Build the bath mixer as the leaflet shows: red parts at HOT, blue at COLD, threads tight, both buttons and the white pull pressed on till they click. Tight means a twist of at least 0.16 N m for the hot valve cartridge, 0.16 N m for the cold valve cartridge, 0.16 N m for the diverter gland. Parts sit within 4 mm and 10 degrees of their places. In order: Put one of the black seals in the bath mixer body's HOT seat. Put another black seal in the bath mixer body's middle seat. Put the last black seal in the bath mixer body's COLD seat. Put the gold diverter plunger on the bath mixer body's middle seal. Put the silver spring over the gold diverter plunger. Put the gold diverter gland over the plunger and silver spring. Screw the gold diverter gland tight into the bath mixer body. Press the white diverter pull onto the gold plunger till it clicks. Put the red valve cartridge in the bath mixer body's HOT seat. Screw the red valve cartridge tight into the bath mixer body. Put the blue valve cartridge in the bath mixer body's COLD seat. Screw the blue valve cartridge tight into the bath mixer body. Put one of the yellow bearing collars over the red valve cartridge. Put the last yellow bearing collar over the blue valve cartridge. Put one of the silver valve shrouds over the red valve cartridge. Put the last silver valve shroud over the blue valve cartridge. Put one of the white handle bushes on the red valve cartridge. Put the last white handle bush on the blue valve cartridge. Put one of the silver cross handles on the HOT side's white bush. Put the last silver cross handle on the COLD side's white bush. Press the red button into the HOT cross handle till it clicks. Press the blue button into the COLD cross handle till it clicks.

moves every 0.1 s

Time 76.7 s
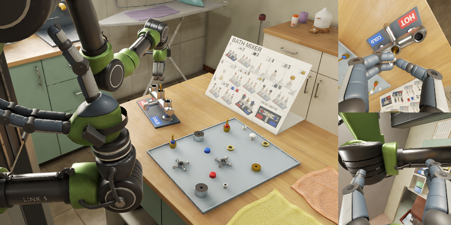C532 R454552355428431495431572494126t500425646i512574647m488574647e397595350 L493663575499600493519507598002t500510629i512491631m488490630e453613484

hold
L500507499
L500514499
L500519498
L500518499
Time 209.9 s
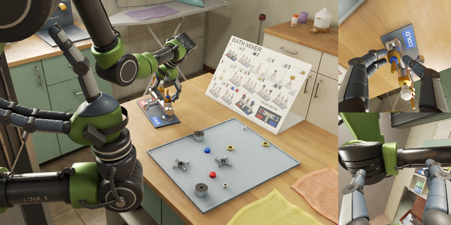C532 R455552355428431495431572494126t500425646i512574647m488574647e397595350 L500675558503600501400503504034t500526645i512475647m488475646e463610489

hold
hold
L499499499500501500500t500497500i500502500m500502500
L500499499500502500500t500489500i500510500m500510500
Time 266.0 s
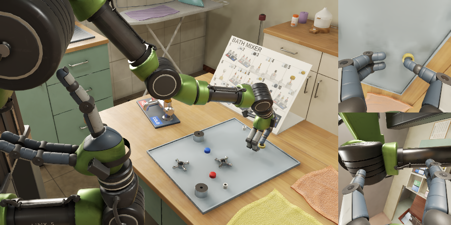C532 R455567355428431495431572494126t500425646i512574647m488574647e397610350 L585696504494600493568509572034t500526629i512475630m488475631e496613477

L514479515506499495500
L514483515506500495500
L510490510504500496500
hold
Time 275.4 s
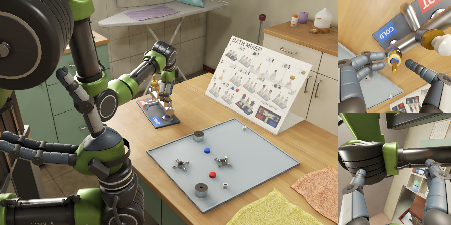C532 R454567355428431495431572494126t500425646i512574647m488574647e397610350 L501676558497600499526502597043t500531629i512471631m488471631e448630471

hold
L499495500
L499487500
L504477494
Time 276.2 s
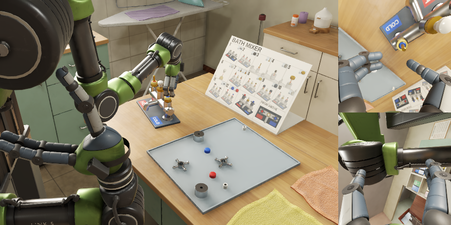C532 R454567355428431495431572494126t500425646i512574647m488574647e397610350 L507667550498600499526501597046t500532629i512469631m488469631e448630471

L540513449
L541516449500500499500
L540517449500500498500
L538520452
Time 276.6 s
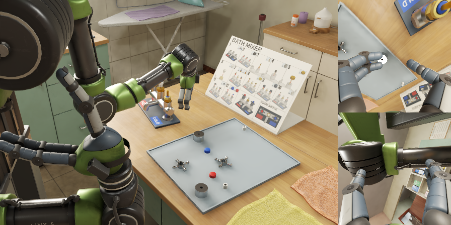C532 R454567355428431495431572494126t500425646i512574647m488574647e397610350 L521672533499600500526500597046t500532629i512469631m488469631e448630468

L534525456
L526529467
L516530480
L506525491
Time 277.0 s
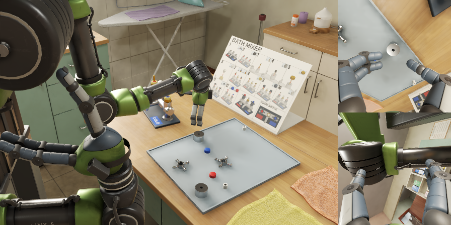C532 R455567355428431495431572494126t500425646i512574647m488574647e397610350 L531681521499600500526500597046t500532629i512469631m488469631e449630467

L501515497500500499500
L499507500
hold
L499500500
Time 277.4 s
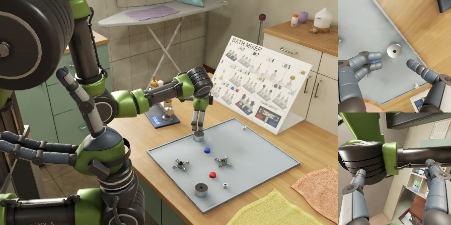C532 R454567355428431495431572494126t500425646i512574647m488574647e397610350 L531685521500600500526500597046t500532629i512469631m488469631e449630467

hold
hold
L500507500
L499516500
L499527500
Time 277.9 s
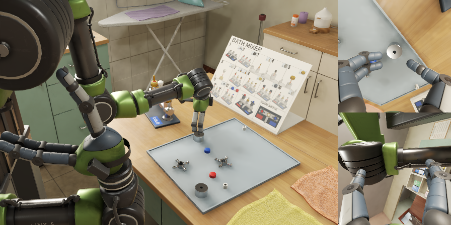C532 R454567355428431495431572494126t500425646i512574647m488574647e397610350 L531687520500600500526500597046t500532629i512469631m488469631e449630467

L498532500
L499530500
L499522500
L499512500
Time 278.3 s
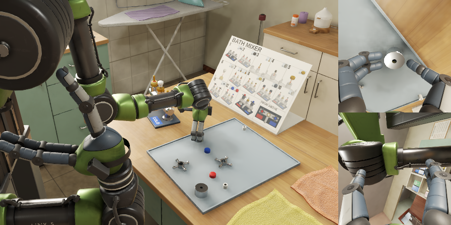C532 R454567355428431495431572494126t500425646i512574647m488574647e397610350 L531697521500600500526500597046t500532629i512469631m488469631e449630467

hold
hold
hold
Lt500496501i500504500m500503500
Li500505500m500504500
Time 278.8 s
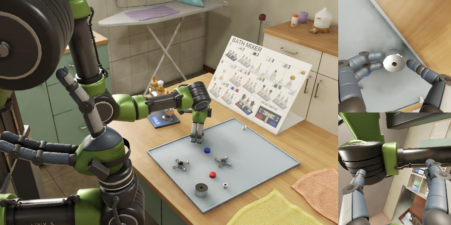C532 R454567355428431495431572494126t500425646i512574647m488574647e397610350 L531699521500600500526500597045t500531629i512469631m488469631e449630467

Lt500495500i500505500m500505500
Lt500494500i500505500m500505500
Lt500494500i500505500m500505500
Lt500499500i500501500m500505500
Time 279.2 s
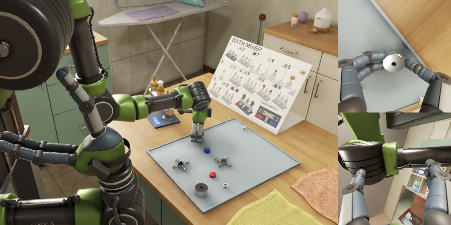C532 R454567355428431495431572494126t500425646i512574647m488574647e397610350 L531699521500600500526500597034t500526630i512475631m488475631e449630467

Lt500498499i500501499m500501499
Lt500496497i500503498m500502498
Lt500493497i500504498m500503498
Lt500495498i500503499
hold
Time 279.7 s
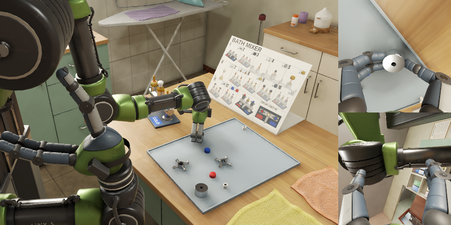C532 R454567355428431495431572494126t500425646i512574647m488574647e397610350 L531699521500600500526500597033t500525629i512475630m488475631e449630467

hold
L500497500i500504499
L500493500
L500486500
L499477501
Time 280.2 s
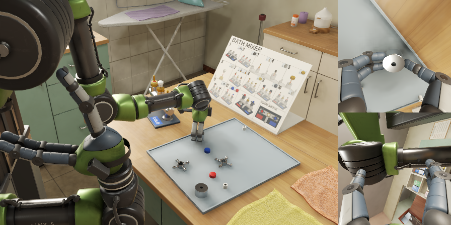C532 R454567355428431495431572494126t500425646i512574647m488574647e397610350 L531697521500600500526500597033t500525629i512475631m488475631e449630467

L495465506
L491456513500499500500
L487458519500492500500
L484466524500485500500t500495498m500504499
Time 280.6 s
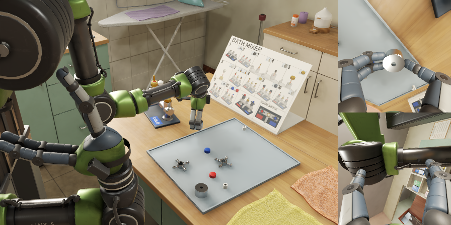C532 R454567355428431495431572494126t500425646i512574647m488574647e397610350 L529684524500600500524500597033t500525629i512475631m488475631e448630467

L480472531499479500500i500505498
L475473539500477500500
L472472544500477501500
L470471546500477501500
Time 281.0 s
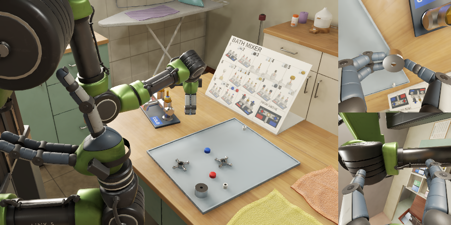C532 R455567355428431495431572494126t500425646i512574647m488574647e397610350 L521675536501600500498500600033t500525629i512475630m488475631e451630470

L470471547500476501500
L469471547500476500500
L470471547500476500500
L470471547500476501500
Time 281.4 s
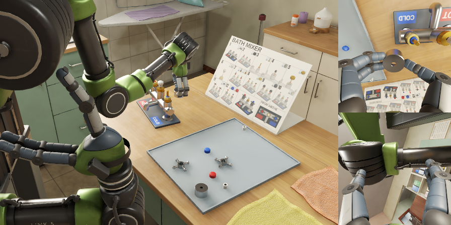C532 R454567355428431495431572494126t500425646i512574647m488574647e397610350 L511665552501600499471501596033t500525629i512475630m488475631e456629477

L470471547501476501500
L469471546501476501500
L469471546500477501500
L470470546500477501500
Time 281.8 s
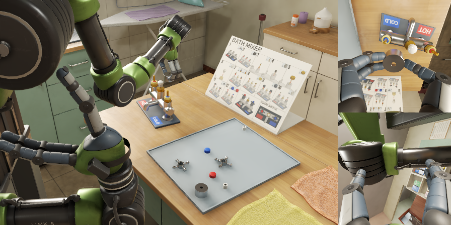C532 R454567355428431495431572494126t500425646i512574647m488574647e397610350 L500655568501600500445501584033t500525629i512475630m488475631e461626488

L470471546500477501500
L470471545500476500500
L472475541501476500500
L476483536501478500500
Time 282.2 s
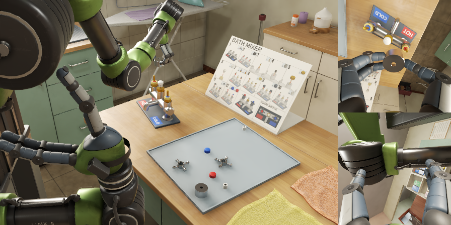C532 R454567355428431495431572494126t500425646i512574647m488574647e397610350 L490646584501600499424501565033t500525629i512475630m488475631e464620502

L482507526500485501500
L487529518
L493539508
L497535503
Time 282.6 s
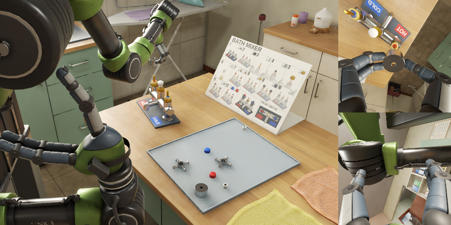C532 R454567355428431495431572494126t500425646i512574647m488574647e397610350 L485653592500600499416501554033t500525629i512475630m488475631e464618508

L499522499501500500500
L500511499
hold
hold
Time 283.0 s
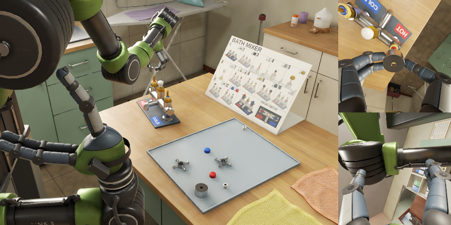C532 R454567355428431495431572494126t500425646i512574647m488574647e397610350 L485659592500600499416500554033t500525629i512475630m488475631e463618506

hold
L499506499
L499514499500500499500
L499523498
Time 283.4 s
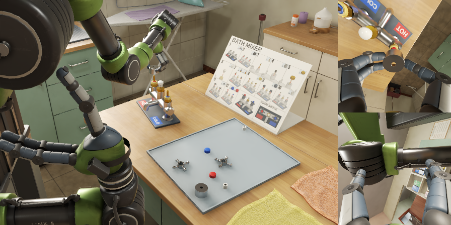C532 R454567355428431495431572494126t500425646i512574647m488574647e397610350 L485662592500600499416501554033t500525629i512475630m488475631e463618506

L499526498
L500525498
L500523499
L500521499
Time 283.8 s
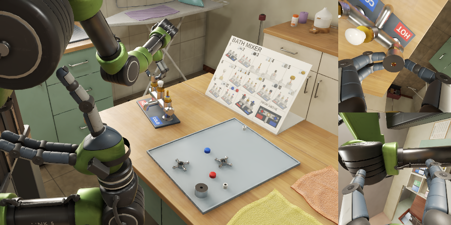C532 R454567355428431495431572494126t500425646i512574647m488574647e397610350 L485671592501600499416501554033t500525629i512475630m488475631e462619505

L500519499
L499517499
L499514498
L499508498
